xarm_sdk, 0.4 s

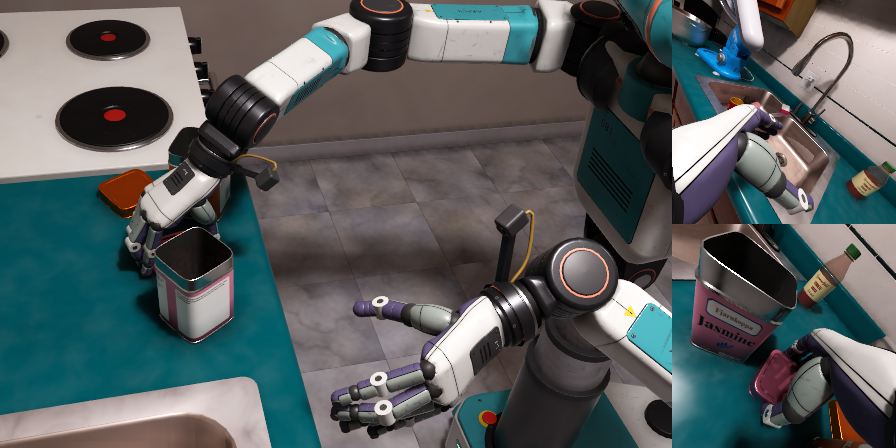R 733 -6 18, 0 0 -100, 95 30 0, 75, tips 16 5 123, 21 95 121, 4 95 123, -13 94 120, -28 90 103. L 597 334 192, 84 -43 -34, -45 -89 0, 93, tips 15 10 122, 21 -104 119, 4 -105 123, -13 -106 120, -28 -101 99. Camera 774 744 741, -25 -71 -66, -96 26 9
right.set_servo_cartesian([732.9, -5.9, 17.6, -179.8, 0.1, 107.4])
right.set_gripper_position(687)
right.move_thumb(15.9, 4.7, 122.9)
right.move_index(20.8, 95.2, 121.5)
right.move_middle(4.0, 94.9, 123.1)
right.move_ring(-12.8, 93.6, 119.8)
right.move_little(-28.2, 90.2, 103.5)
left.set_servo_cartesian([597.0, 334.1, 191.5, 179.9, -69.9, -27.0])
left.set_gripper_position(850)
left.move_thumb(14.9, 10.3, 122.1)
left.move_index(20.9, -103.8, 118.9)
left.move_middle(3.7, -104.9, 123.1)
left.move_ring(-12.8, -105.6, 119.6)
left.move_little(-27.9, -101.1, 98.6)

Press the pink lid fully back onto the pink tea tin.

right.set_servo_cartesian([736.3, -6.5, 85.5, -180.2, 0.3, 109.0])
right.set_gripper_position(555)
right.move_thumb(17.4, 54.7, 107.9)
right.move_index(20.2, 65.8, 122.6)
right.move_middle(4.4, 77.7, 122.1)
right.move_ring(-11.8, 86.0, 120.6)
right.move_little(-28.1, 91.1, 103.1)
left.set_servo_cartesian([598.1, 334.6, 191.5, 180.0, -69.9, -27.1])
left.move_thumb(15.0, 10.3, 122.3)
left.move_index(20.9, -103.1, 119.1)
left.move_middle(3.7, -105.1, 123.0)
left.move_ring(-12.7, -105.6, 119.8)
left.move_little(-27.8, -101.4, 98.7)
